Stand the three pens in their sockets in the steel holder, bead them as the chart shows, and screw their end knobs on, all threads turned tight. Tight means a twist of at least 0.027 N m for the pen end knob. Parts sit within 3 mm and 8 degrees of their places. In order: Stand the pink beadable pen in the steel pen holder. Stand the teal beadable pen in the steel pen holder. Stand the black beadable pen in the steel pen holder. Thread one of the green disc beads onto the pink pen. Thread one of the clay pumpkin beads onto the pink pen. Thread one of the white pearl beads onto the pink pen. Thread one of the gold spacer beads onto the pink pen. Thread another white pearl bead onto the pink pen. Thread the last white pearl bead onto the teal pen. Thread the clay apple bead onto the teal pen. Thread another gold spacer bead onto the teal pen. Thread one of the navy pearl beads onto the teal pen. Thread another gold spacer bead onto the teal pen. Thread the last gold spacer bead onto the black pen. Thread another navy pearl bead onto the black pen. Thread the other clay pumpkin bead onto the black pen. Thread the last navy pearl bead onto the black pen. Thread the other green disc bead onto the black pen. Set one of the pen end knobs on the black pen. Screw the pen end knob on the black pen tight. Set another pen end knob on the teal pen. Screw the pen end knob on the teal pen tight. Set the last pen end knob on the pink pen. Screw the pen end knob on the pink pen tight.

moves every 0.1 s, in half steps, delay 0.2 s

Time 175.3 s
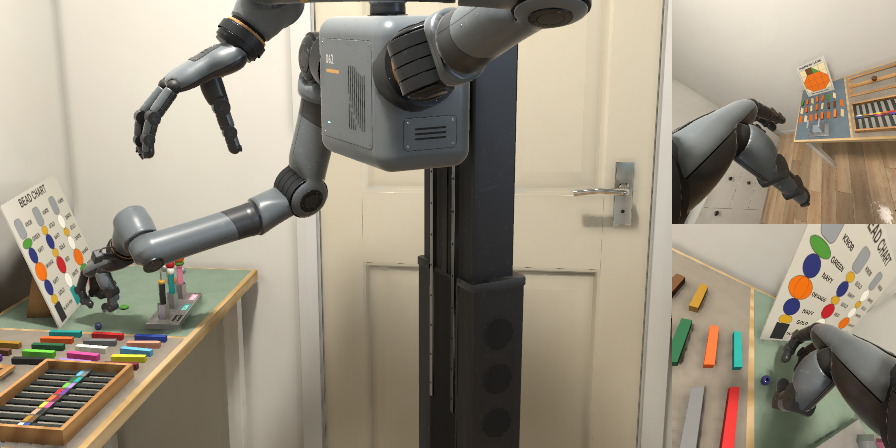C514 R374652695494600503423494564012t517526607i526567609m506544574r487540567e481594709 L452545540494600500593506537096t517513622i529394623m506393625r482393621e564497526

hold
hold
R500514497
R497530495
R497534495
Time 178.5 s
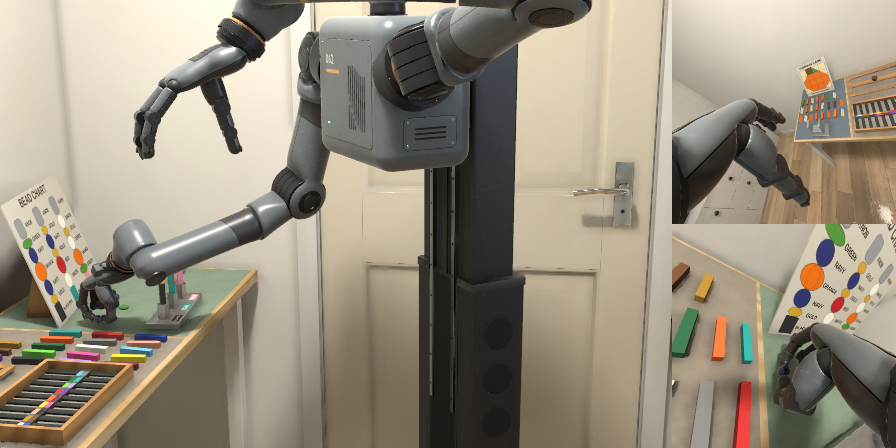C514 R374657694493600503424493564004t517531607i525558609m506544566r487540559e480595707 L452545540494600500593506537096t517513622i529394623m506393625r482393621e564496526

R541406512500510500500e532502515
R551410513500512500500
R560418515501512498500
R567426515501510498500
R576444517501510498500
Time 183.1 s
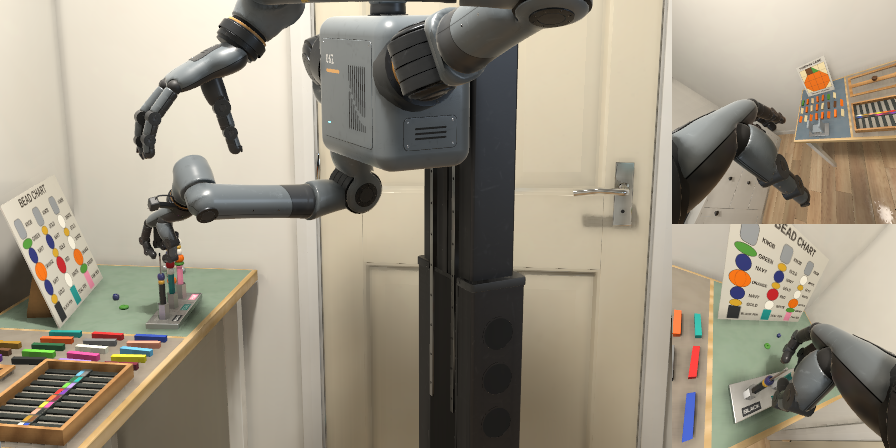C514 R407626700495600504435493576011t517527608i526565609m506543574r487540566e508594713 L452545540494600500593506537096t517513622i529394623m506393625r482393621e564496526

R490480602e511484537
R491494605e513484536
R491502605502502501500e514482534 L500498500
R490508602e511482532
R490518599e510482529 L501500498
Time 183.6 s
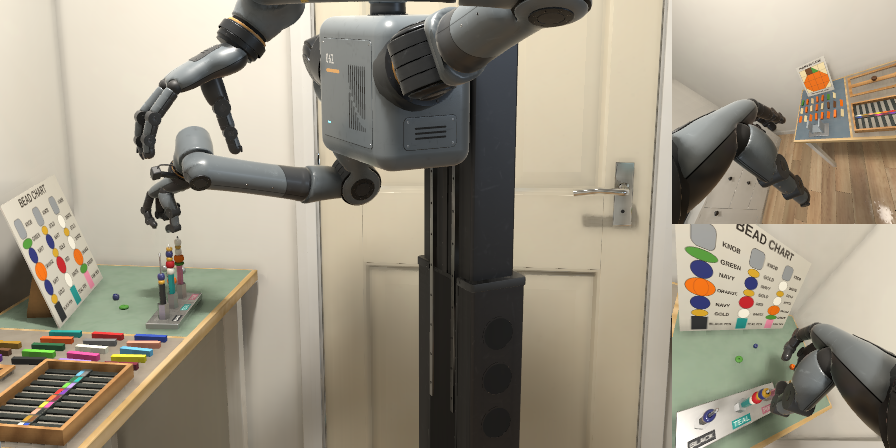C514 R405617722495600504435494576018t517522607i526570609m506544575r487540567e510591722 L452545540494600500593506537096t517513622i529394623m506393625r482393621e564496526

R490528599 L501500498
R490536599
R492546593
R493558586
R493568576
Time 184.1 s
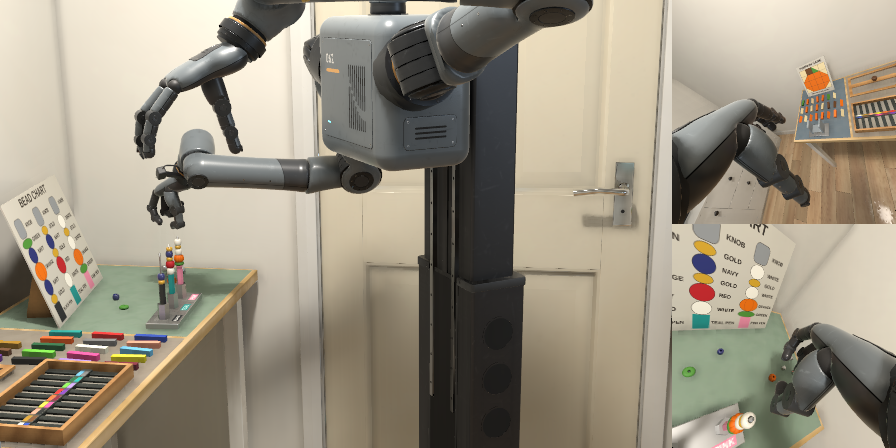C514 R402623750495600504436494577018t517522608i526570609m506544575r487540567e511586730 L452545540494600500593506537096t517513622i529394623m506393625r482393621e565496526

R495578565e485498509
R495582547
R498580532
R499564514
R500546503
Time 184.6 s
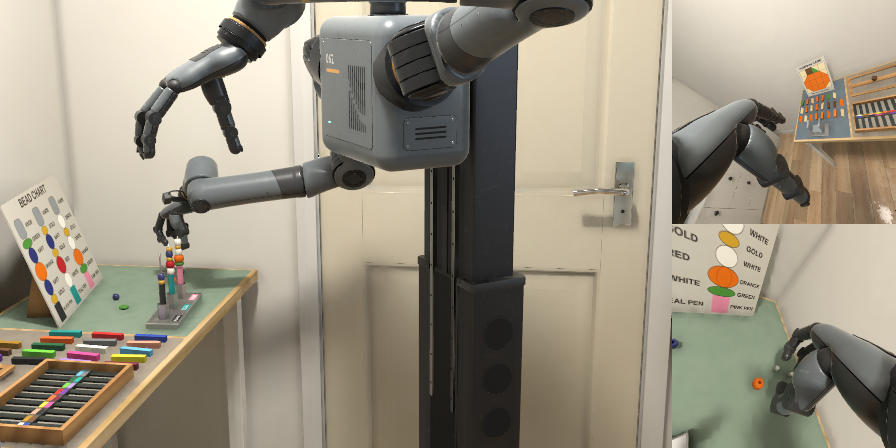C514 R401642770495600504436494577018t517522608i526570609m506544575r487540567e507585732 L452545540494600500593506537096t517513622i529394623m506393625r482393621e565496526

R501526498
R500510497
hold
hold
hold
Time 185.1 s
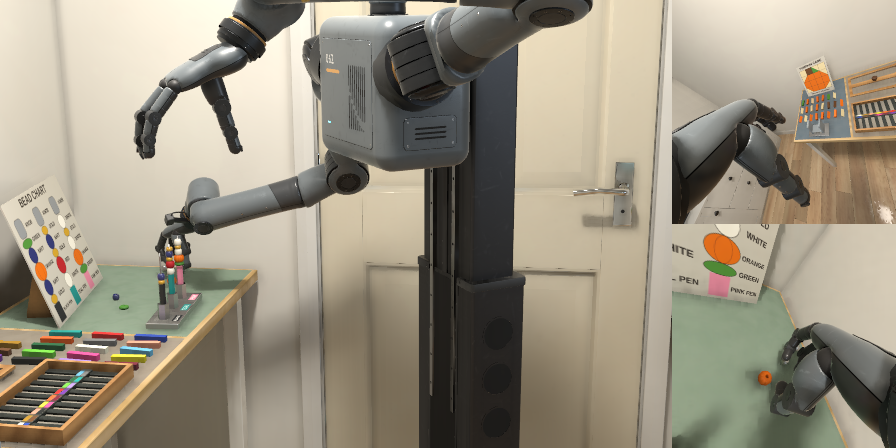C514 R401652772495600505436493577018t517522608i526570609m506544575r487540567e505587730 L452545540494600500593506537096t517513622i529394623m506393625r482393621e565496526

R497516498
R494530495 L499500502
R491534493 L500500500
R492532494
R498528496500498500500
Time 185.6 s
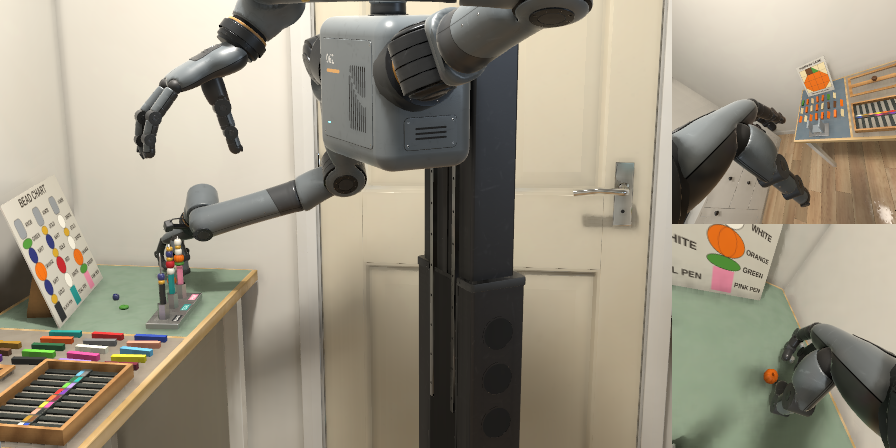C514 R400656772495600505436493576018t517522608i526570609m506544575r487540567e503588729 L452545540494600500593506537096t517513622i529394623m506393625r482393621e564496526

R500520497
R502512501500500500500 L500500500
R500506503
hold
L499500502
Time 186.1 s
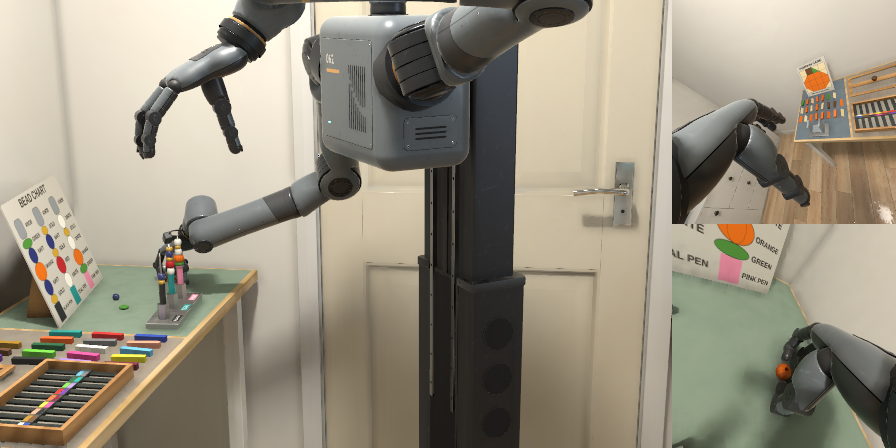C514 R399662771495600504435493576018t517522607i526570609m506544575r487540567e500589727 L452545540494600500593506537096t517513622i529394623m506393625r482393621e564496526

Rt500503500i500497500
R500502500t500505500i499495500
hold
Ri499495500
Ri499495500
Rt500502500i499495500 L500500500
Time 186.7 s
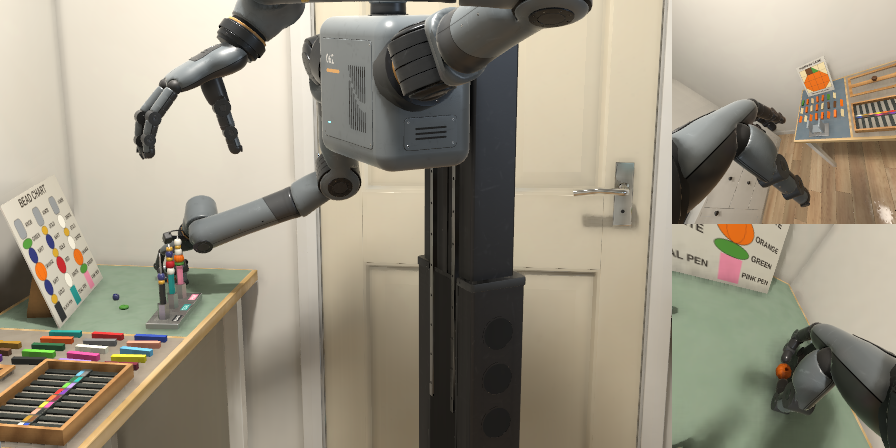C514 R399662771495600504435493576014t517525607i526566609m506544575r487540567e500589727 L452545540494600500593506537096t517513622i529394623m506393625r482393621e564496526

Rt500503500i499495500
Rt501500500i500499499
Rt501502499i500498498m500500498r500500498
Rm500500497r500500497 L500500500
Rt500504499i499496498
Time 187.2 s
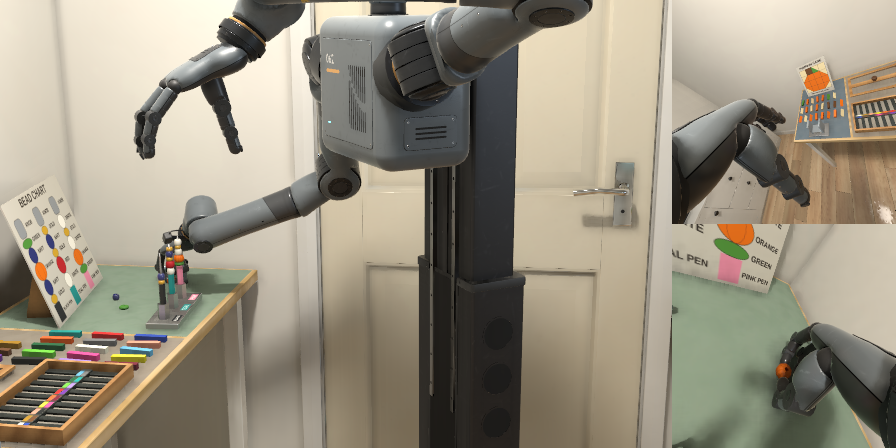C514 R399662771495600505435493576009t517527607i525561609m506544575r487540567e500589727 L452545540494600500593506537096t517513622i529394623m506393625r482393621e564496526

Rm500500497r500500497
Rm500500497r500500497
Rm500500497
Rm500500497r500500497
hold
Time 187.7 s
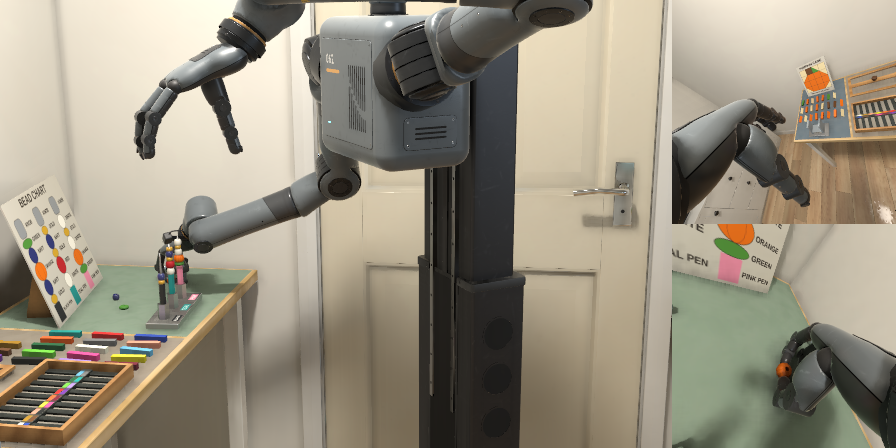C514 R399662771495600505435493576007t517529607i525561608m506544570r487540562e500589727 L452545540494600500593506537096t517513622i529394623m506393625r482393621e564496526

Rm500500497r500501498
hold
R500502500
Rt501502499i500496499m500501499r500501499 L499500502
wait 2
R500492500
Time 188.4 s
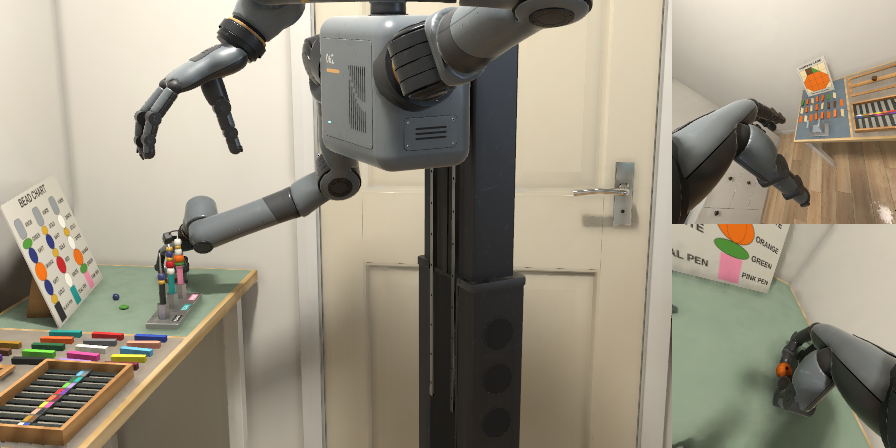C514 R399663771495600505435493576007t517529607i525562609m506544565r487542559e500589726 L452545540494600500593506537096t517513622i529394623m506393625r482393621e564496526

R498478499 L500500500
R500454497
R501434493e522486520
R501418486
R504412475
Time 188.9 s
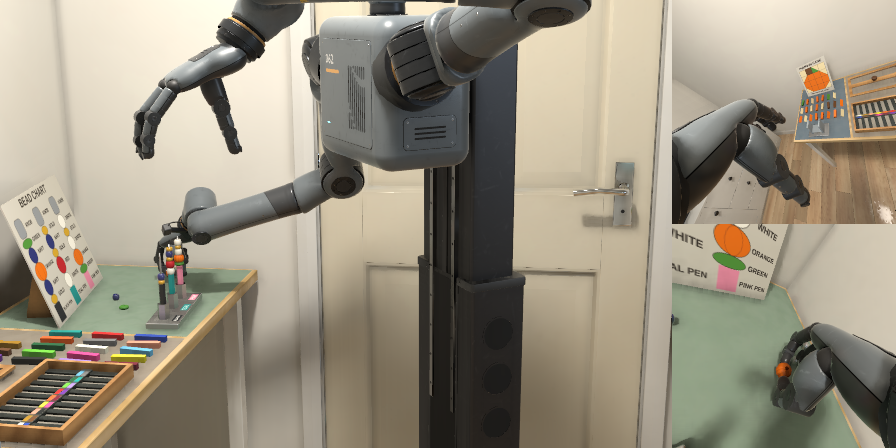C514 R399655770495600505436493576008t517529607i525562609m506545565r487542558e502589728 L452545540494600500593506537096t517513622i529394623m506393625r482393621e564496526

R506414464
R505418453
R506426441
R508434432e511502496
R510444423e506504492
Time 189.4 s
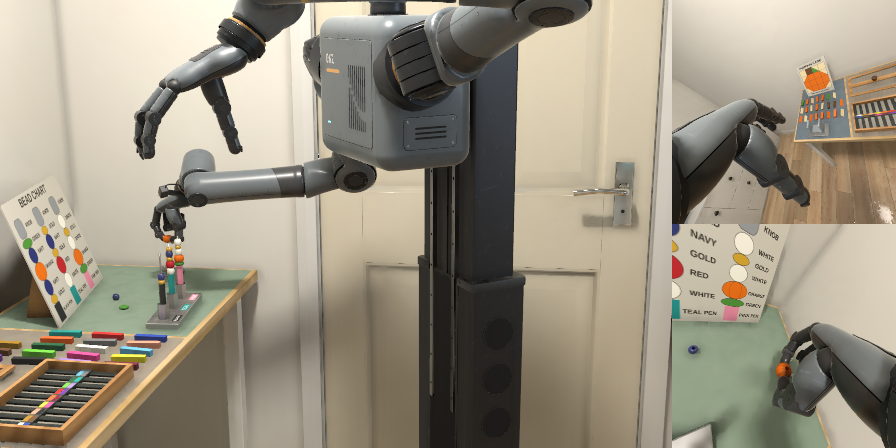C514 R400632761494600505436493576008t517529607i525562609m506545565r487542558e509586730 L452545540494600500593506537096t517513622i529394623m506393625r482393621e564496526

R510452416e501508486
R509462412e498512480
R509470408e496514476
R511480406e496514473
R511488406e492516471
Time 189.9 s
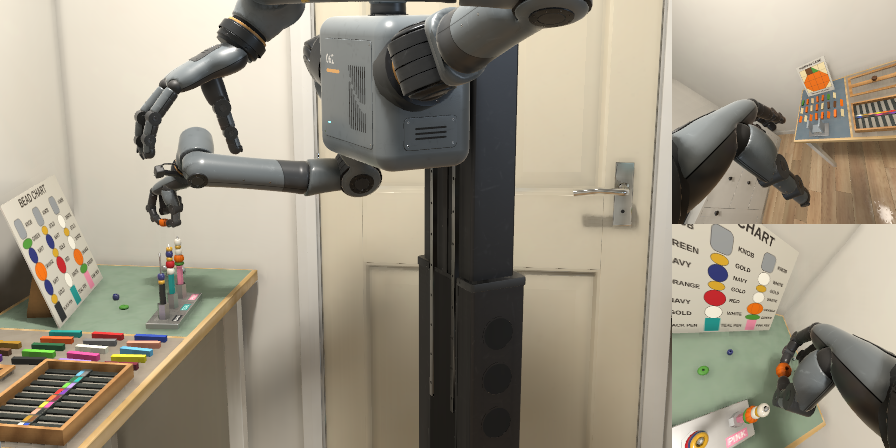C514 R403618739494600505436493576008t517529607i525562609m506545565r487542558e511588727 L452545540494600500593506537096t517513622i529394623m506393625r482393621e564496526

R510494403e491516470
R512502405e489516468
R511508412e491514470
R509510425e491512473
R506510444e492510478
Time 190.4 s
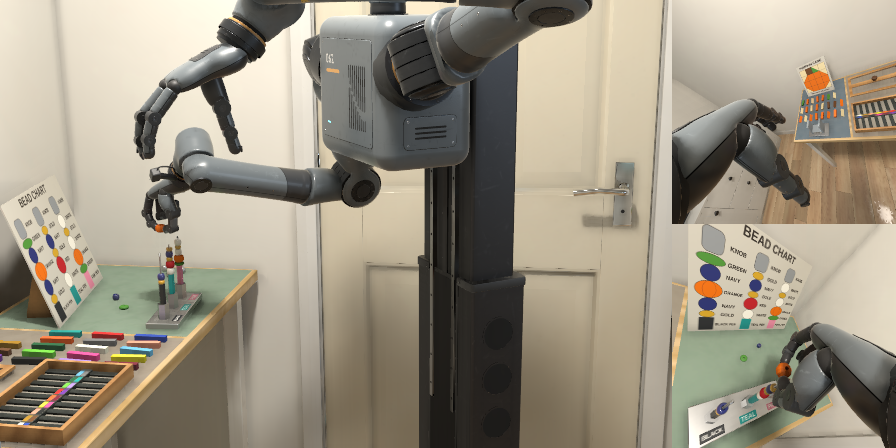C514 R406616713494600505436492576008t517529607i525562609m506545565r487542558e509592719 L452545540494600500593506537096t517513622i529394623m506393625r482393621e564496526

R506510461e495506483
R502506481e498502493
R499502494
R500500500
hold
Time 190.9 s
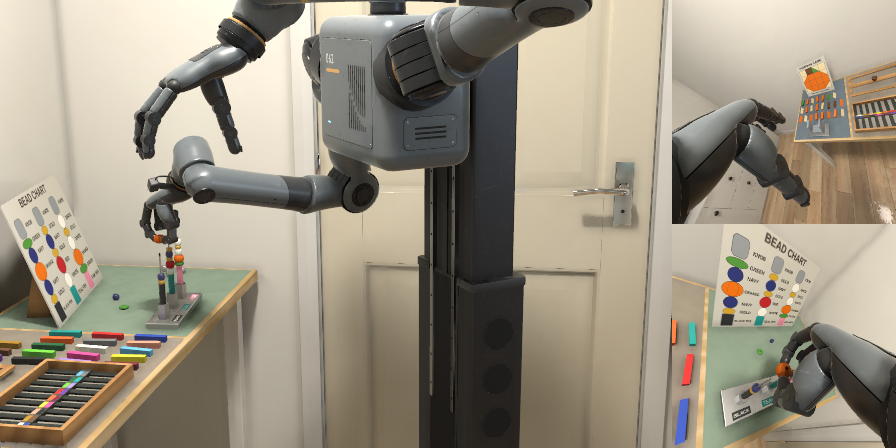C514 R407619701495600505436493576008t517529607i525562609m506545565r487542558e507594714 L452545540494600500593506537096t517513622i529394623m506393625r482393621e564496526

R500500500
hold
R499504494
R500512487
R500518487
R501520493
R501518498
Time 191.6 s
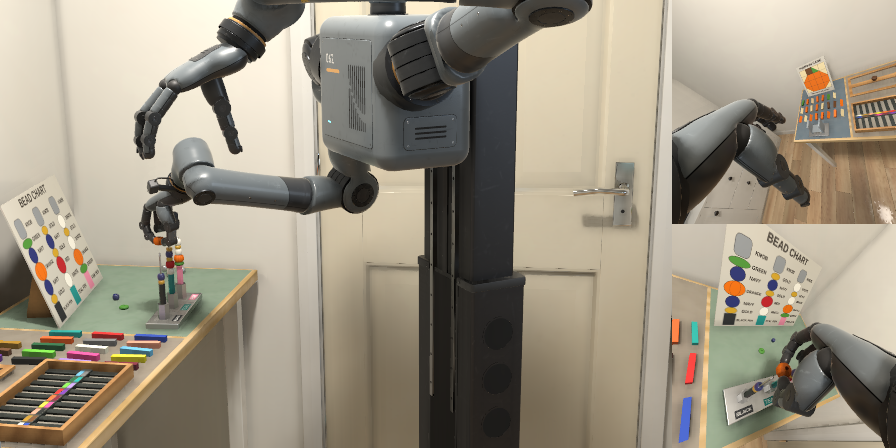C514 R407620700495600505436493576008t517529607i525562609m506545565r487542558e507594713 L452545540494600500593506537096t517513622i529394623m506393625r482393621e564496526

R500514503
R500510503
R500510503
R500514500
R500520500
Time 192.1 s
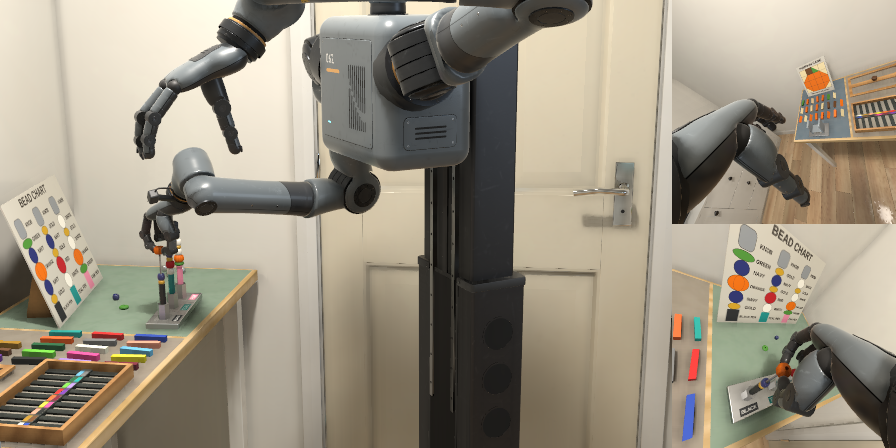C514 R407624699495600505436493576008t517529607i525562609m506545565r487542558e508594713 L452545540494600500593506537096t517513622i529394623m506393625r482393621e564496526

R500530500
R502540501
R502536501
R500522500
R500508500
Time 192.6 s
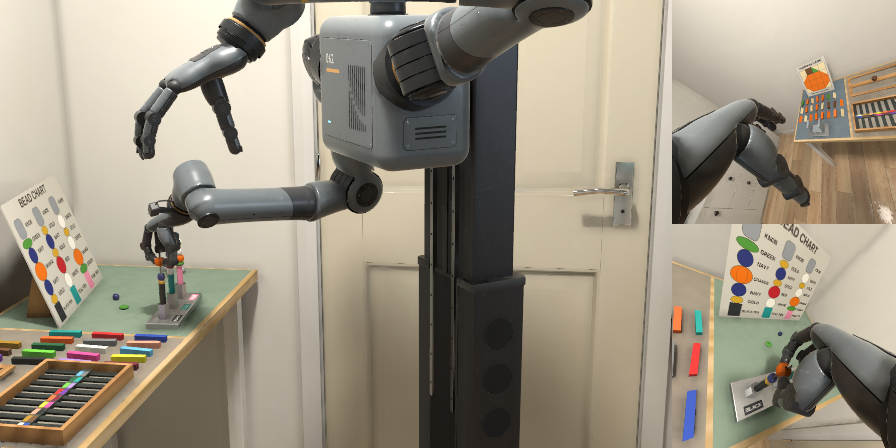C514 R408631699495600505435493576008t517529607i525562609m506545565r487542558e509594713 L452545540494600500593506537096t517513622i529394623m506393625r482393621e564496526

hold
Rt500501500i500495498
hold
hold
hold
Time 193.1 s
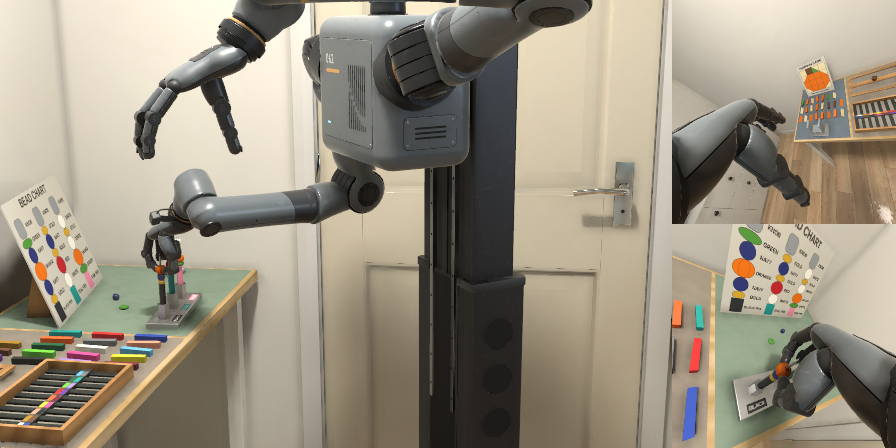C514 R408634699495600505435493576008t517529607i525562609m506545565r487542558e510594713 L452545540494600500593506537096t517513622i529394623m506393625r482393621e564496526

Ri500497498
Rt500501500i500499500
Rt500499500i500501500
Ri500501500
Rt500498500i500502500
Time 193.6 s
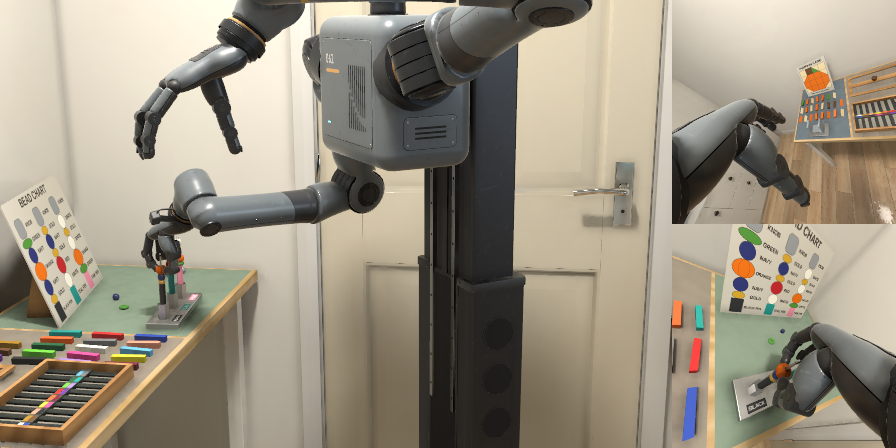C514 R408634699495600505435493576008t517528608i525561609m506545565r487542558e510594713 L452545540494600500593506537096t517513622i529394623m506393625r482393621e564496526

Rt500497500i500502500
Rt500494501i500506500m500500502r500500501
Rt501497500m500499505r500499505
Rt501500500m500500506
Rm500500506r500499505
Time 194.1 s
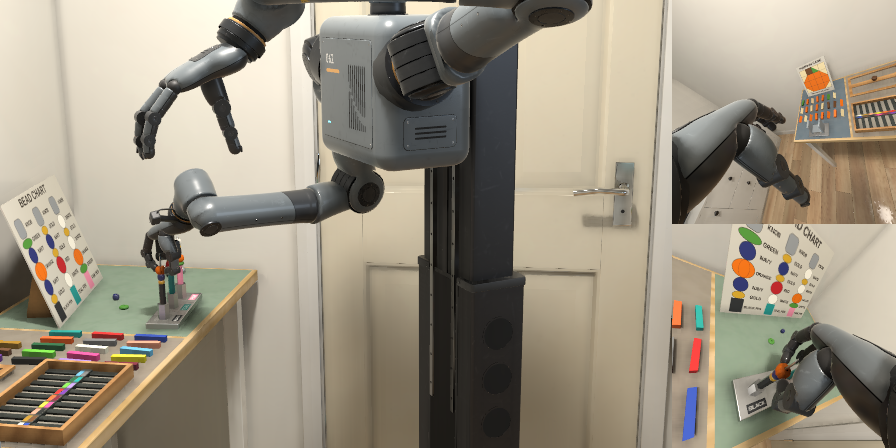C514 R408634699495600505435493576014t517524608i526565609m506545565r487542558e510594713 L452545540494600500593506537096t517513622i529394623m506393625r482393621e564496526

R500498500t500501499m500500505r500499504
R500476500e495500506
R499452502t500501500i500499500r500500502e491500508
R494436508500494500500t500503500i500497499
R485436516500488500500t500502500i500498500m500500501r500500501
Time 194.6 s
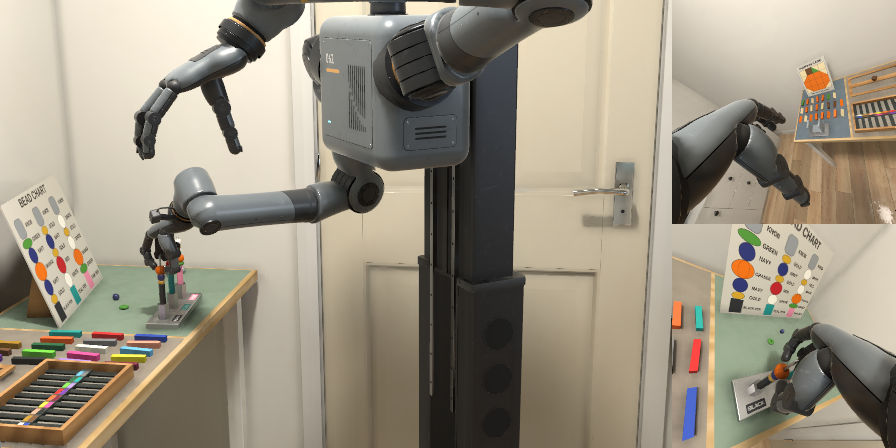C514 R408632699495600505436493576016t517524608i526569609m506544574r487540565e510594713 L452545540494600500593506537096t517513622i529394623m506393625r482393621e564496526

R469456536500476500500i500498499m500499500
R452480557500464500500i500500501m500500501
R445498566500458500500i500501500
R445508566500454500500i500501500e488466567
R450514560500454500500e488462567
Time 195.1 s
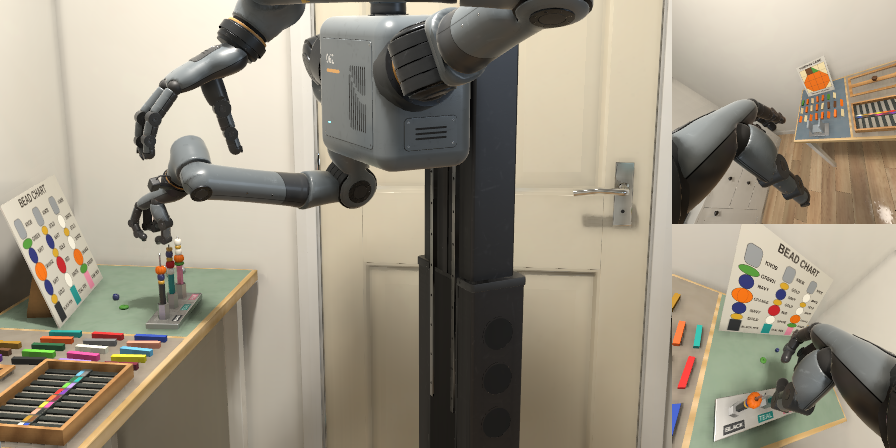C514 R401619707494600504423493563012t517526608i526566609m506543575r487540567e506592721 L452545540494600500593506537096t517513622i529394623m506393625r482393621e564496526

R454518555499454502500
R455526554499454502500
R456530549499454502500
R458536546499454502500
R460542544499452502500
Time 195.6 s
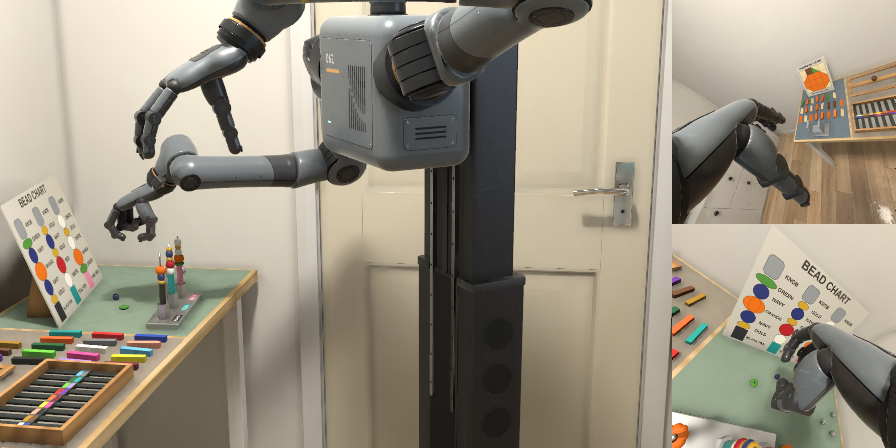C514 R387624723494600501403494524013t517526607i526567609m506544575r487540567e501582737 L452545540494600500593506537096t517513622i529394623m506393625r482393621e564496526

R462550544499452502500
R465556541499454502500
R469564539500456500500
R470566538500460500500
R474560533500466500500
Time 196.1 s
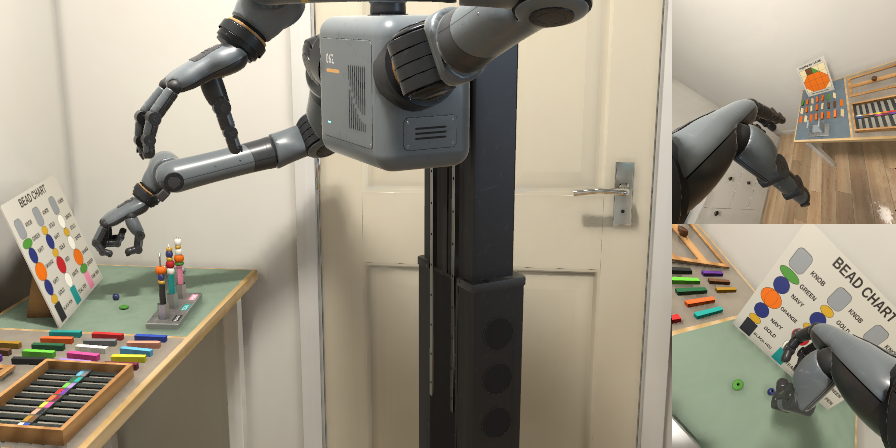C514 R376636735494600498402494479013t517526607i526567609m506544575r487540567e489569749 L452545540494600500593506537096t517513622i529394623m506393625r482393621e564496526

R479552527500474500500
R489538517500482500500
R494524511500488500500
hold
R498502499
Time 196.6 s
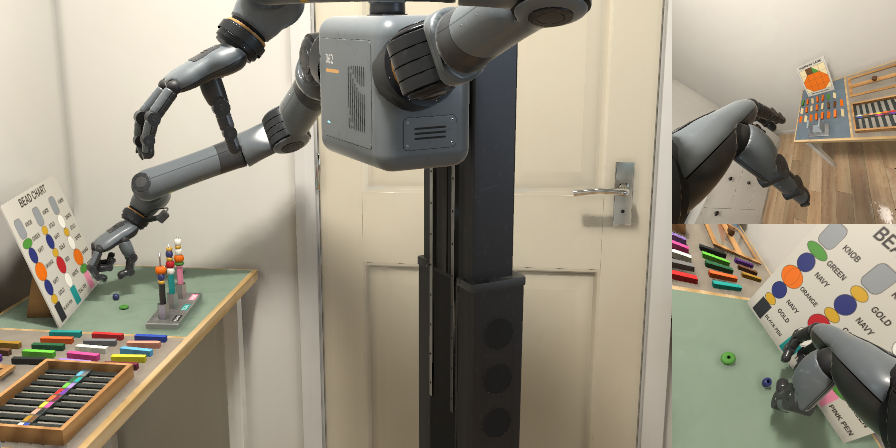C514 R370651743495600496412494452013t517526607i526567609m506544575r487540567e472567745 L452545540494600500593506537096t517513622i529394623m506393625r482393621e564496526

R500500500502500501500
hold
hold
hold
hold
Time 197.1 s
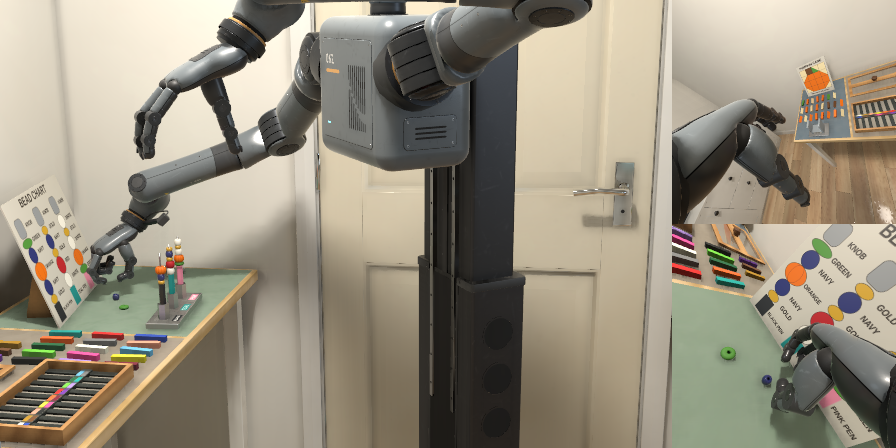C514 R369652743495600496414494450013t517526607i526567609m506544575r487540567e470568744 L452545540494600500593506537096t517513622i529394623m506393625r482393621e564496526

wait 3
R504514498
R507530495
R505536494
R501532496
R501526496
R501520498
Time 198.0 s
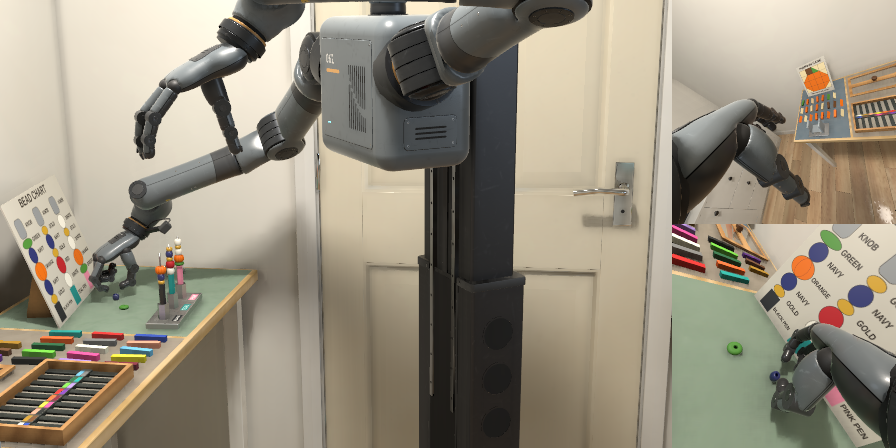C514 R370658742495600496414494450013t517526607i526567609m506544575r487540567e469571741 L452545540494600500593506537096t517513622i529394623m506393625r482393621e564496526

R500510500
R502506501
hold
hold
Rt500502500i500497500
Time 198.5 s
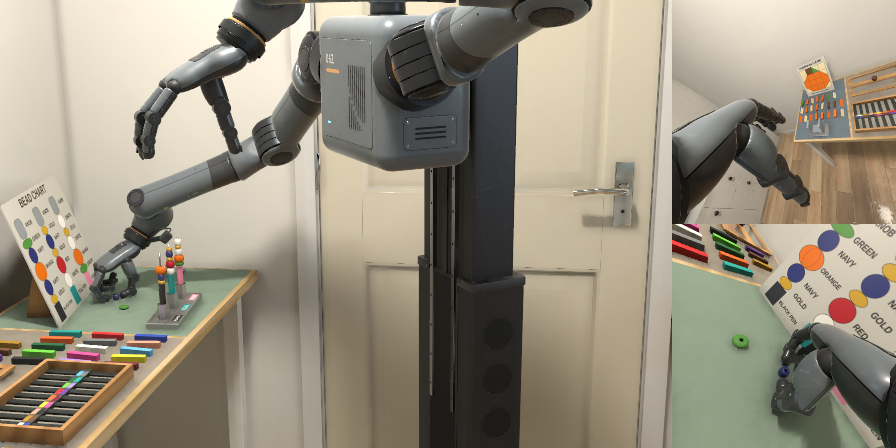C514 R370662742495600496414494450013t517526607i526567609m506544575r487540567e467572738 L452545540494600500593506537096t517513622i529394623m506393625r482393621e564496526

Rt500505500i500495500
hold
Ri500495500
Ri500495500
Ri500495500
Rt500497500i500500499m500500499
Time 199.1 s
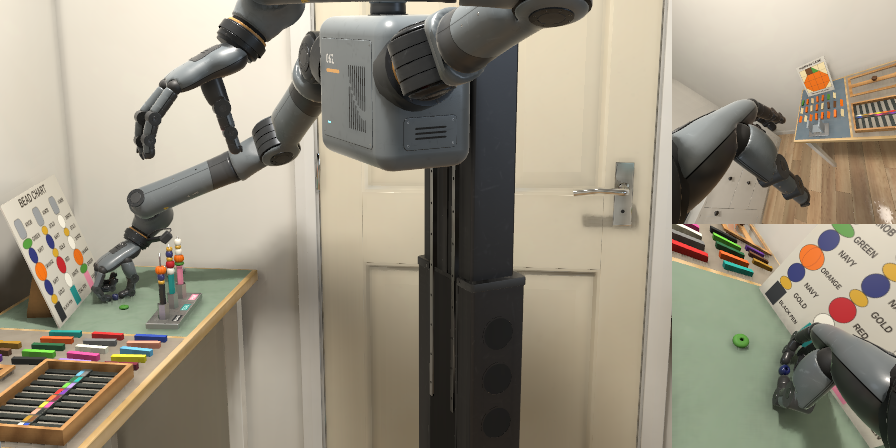C514 R370662742495600497414494450006t517531607i525562609m506544575r487540567e467572738 L452545540494600500593506537096t517513622i529394623m506393625r482393621e564496526

Rt500500499i500499498m500500498r500500498
Rt500502499i500498498m500500497r500500497
Ri500497499m500500497
Ri500497499m500500497r500500497
Rt501503499i500497499m500500497r500500497
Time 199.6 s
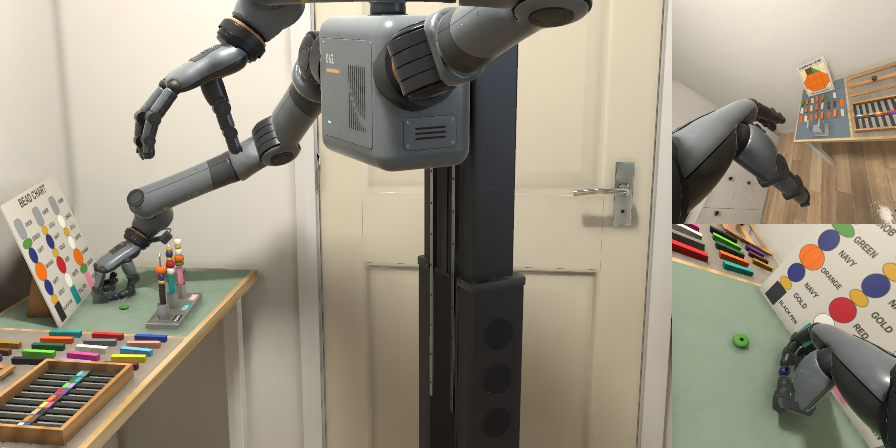C514 R370663742495600497414494450005t517530607i525559608m506544574r487540565e467572738 L452545540494600500593506537096t517513622i529394623m506393625r482393621e564496526

Rm500500497
Rm500500497r500500497
Ri500497499m500500497
Rm500500497r500501498
Rm500500497
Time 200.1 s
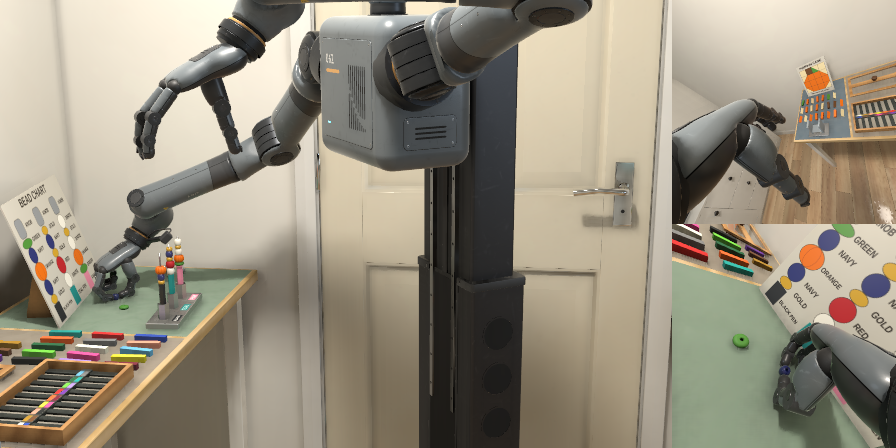C514 R370663742495600496414494450004t518531607i525558608m506544568r487540560e467572738 L452545540494600500593506537096t517513622i529394623m506393625r482393621e564496526

R498500499
Rr500501499
hold
hold
R500488500
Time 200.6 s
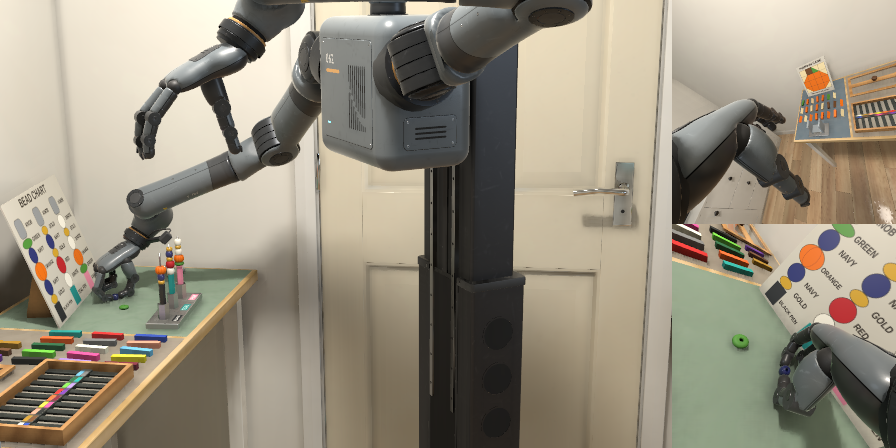C514 R370663742495600496414494450004t518531607i525558608m506544565r487542559e467573738 L452545540494600500593506537096t517513622i529394623m506393625r482393621e564496526

R501476498
R505462494500498500500
R511448486500494500500
R520432478500492500500
R527422466498488499500
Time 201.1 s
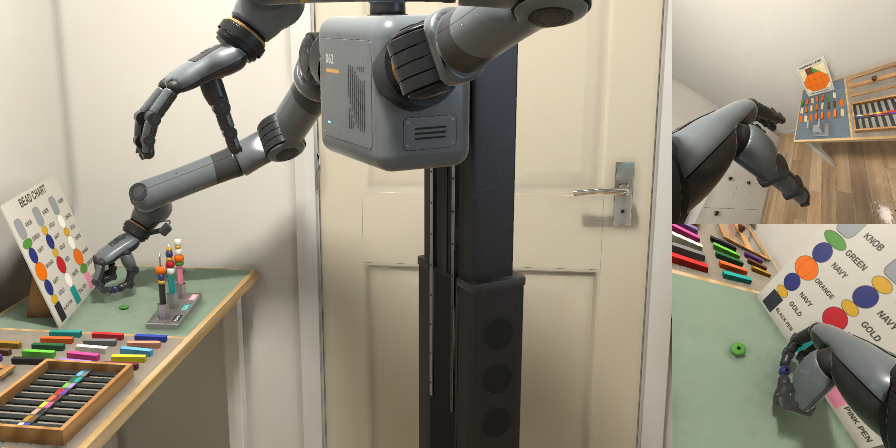C514 R371656741495600497414494449004t518531607i525558608m506544565r487542558e470571741 L452545540494600500593506537096t517513622i529394623m506393625r482393621e564496526

R535422456498486499500e541454545
R537426450500484500500e539452541
R541432446498484499500e535456533
R543436442498484499500
R547442441498484499500
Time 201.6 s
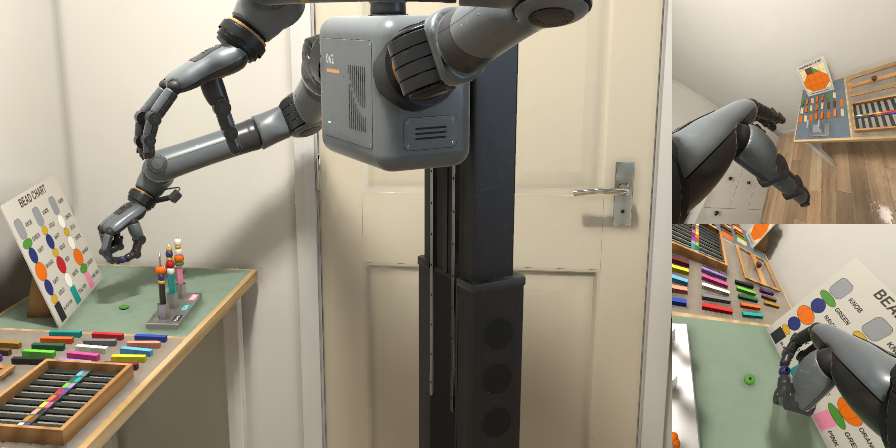C514 R378637731495600497420494440004t518531607i525558608m506544565r487542558e481560754 L452545540494600500593506537096t517513622i529394623m506393625r482393621e564496526

R550448437498484499500
R552458434498486499500
R555468431498488499500
R552480434498488499500
R549488439500490500500
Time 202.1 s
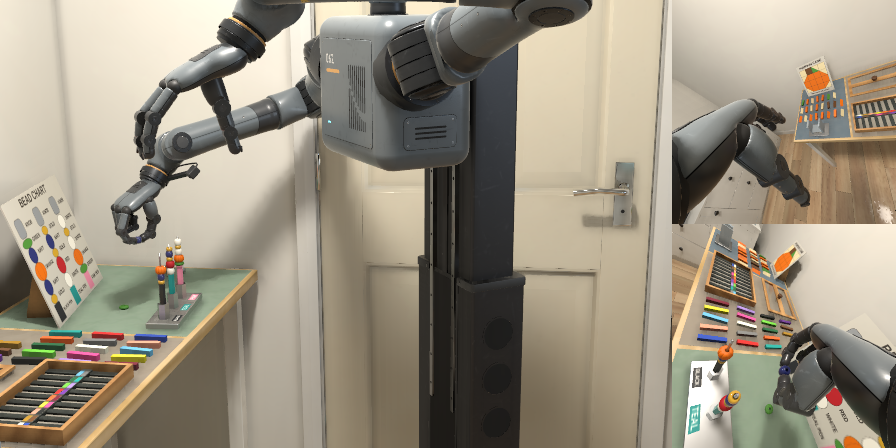C514 R393621712496600495430494429004t518531607i525558608m506544565r487542558e490550760 L452545540494600500593506537096t517513622i529394623m506393625r482393621e564496526

R537494450500492500500
R526500464
R514502483498498499500
hold
R500500500
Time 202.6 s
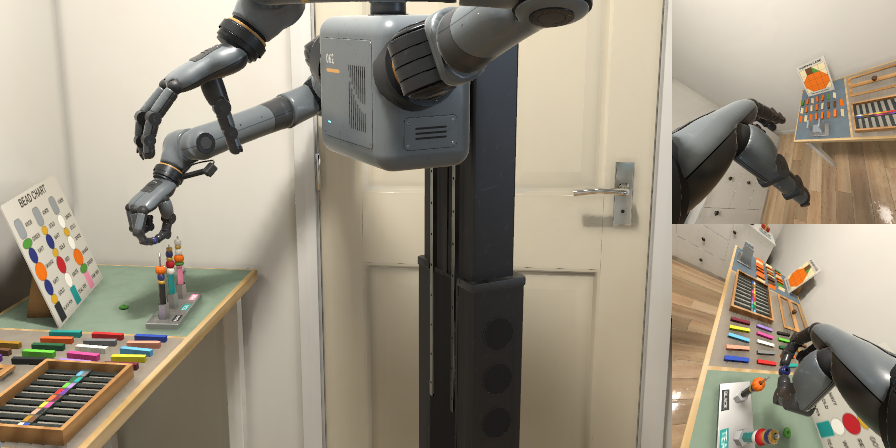C514 R403619699497600495435494424004t518531607i525558608m506544565r487542558e495549761 L452545540494600500593506537096t517513622i529394623m506393625r482393621e564496526

hold
R502500501
R507508501
R514514501
R512516502
R507516501
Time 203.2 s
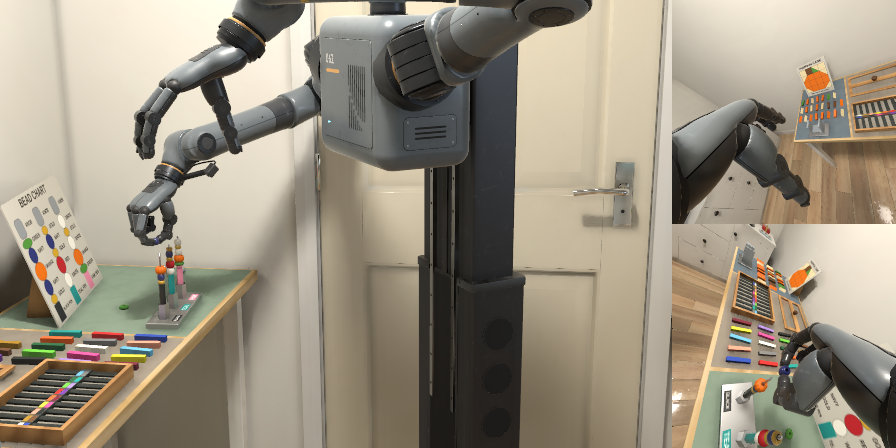C514 R404620698497600495436494424004t518531607i525558608m506544565r487542558e496549761 L452545540494600500593506537096t517513622i529394623m506393625r482393621e564496526

R500514500
R496510499t500503500i500496499
R497510498
R498512499
R500516500
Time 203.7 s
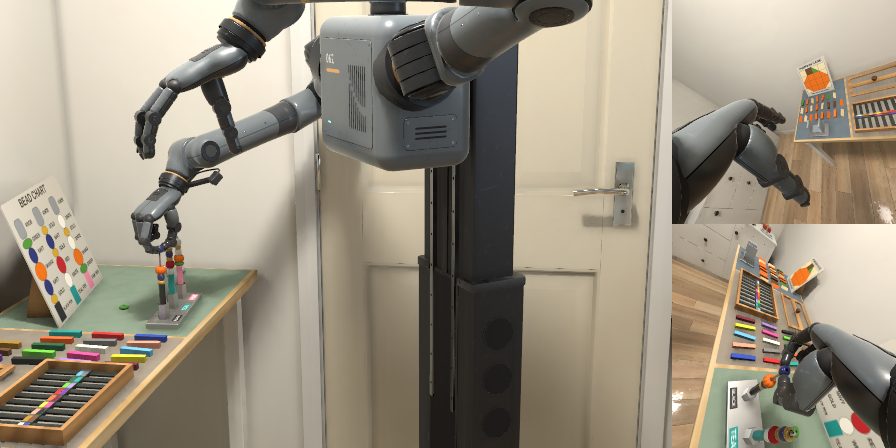C514 R405624699497600495436494424004t518531607i525558608m506544565r487542558e496550760 L452545540494600500593506537096t517513622i529394623m506393625r482393621e564496526

R502522501
R502522501
R500520500
hold
hold
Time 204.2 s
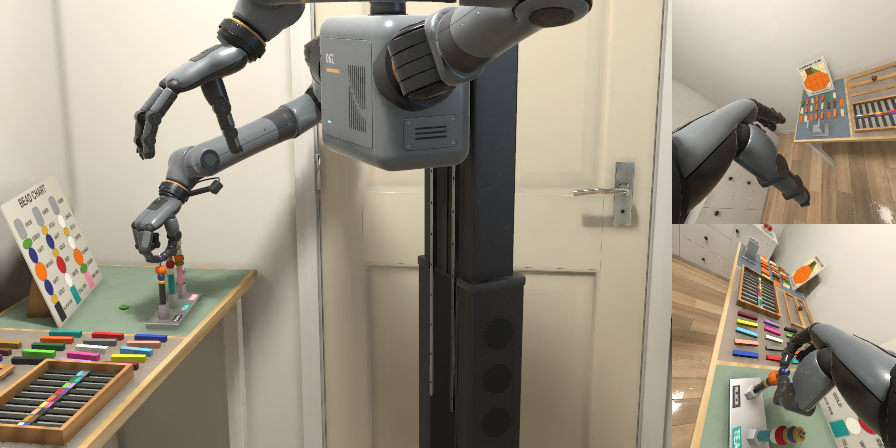C514 R405629699497600495436494424004t517530608i525558608m506544565r487542558e496553759 L452545540494600500593506537096t517513622i529394623m506393625r482393621e564496526

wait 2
R500500500
Ri500498499
Rt500501500i500499500
Rt500499500i500501500
Rt500498500i500501500
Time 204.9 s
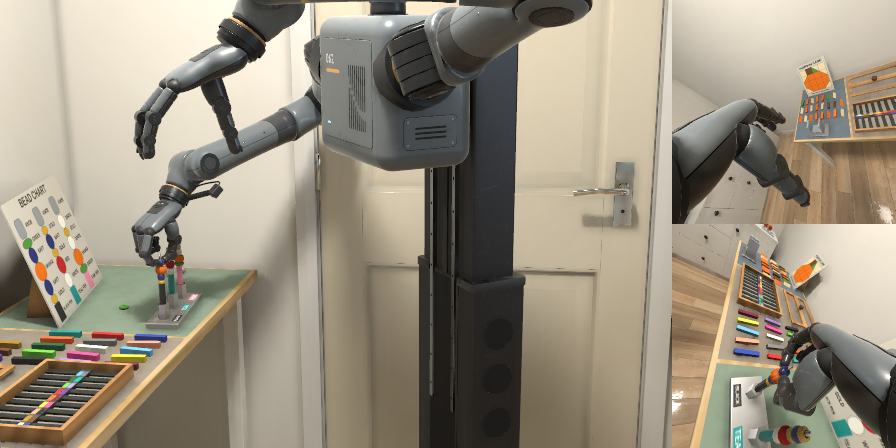C514 R405630699497600495436494424004t517530608i525558608m506544565r487542558e496554759 L452545540494600500593506537096t517513622i529394623m506393625r482393621e564496526

Rt500498500i500502500
Rt500497500i500503500
Rt500496500i500504500
Rt500499500i500505500m500500504r500499503
Rm500500506r500499505
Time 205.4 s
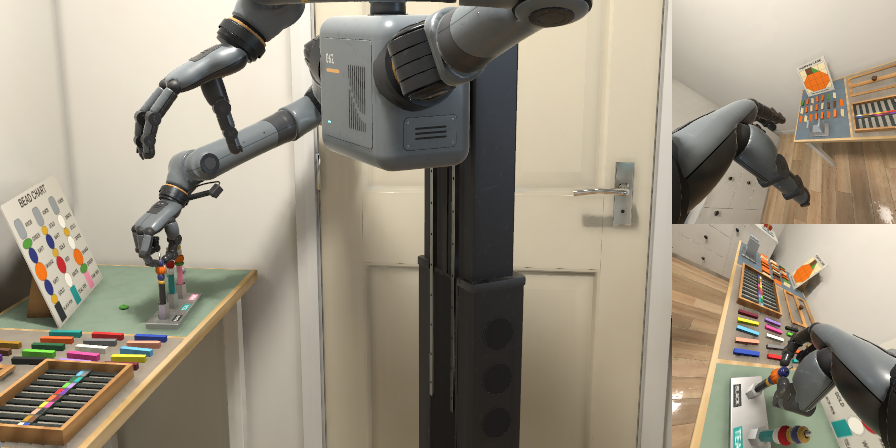C514 R405630699497600495436494424008t517528608i525560609m506544565r487542558e496554759 L452545540494600500593506537096t517513622i529394623m506393625r482393621e564496526

Rm500500506r500499506
R500496500m500500506r500499505
R500476500t500501500
R498454503500498500500t500498500i500503500m500500503r500500502
R483450518500494500500t500496500i500505500
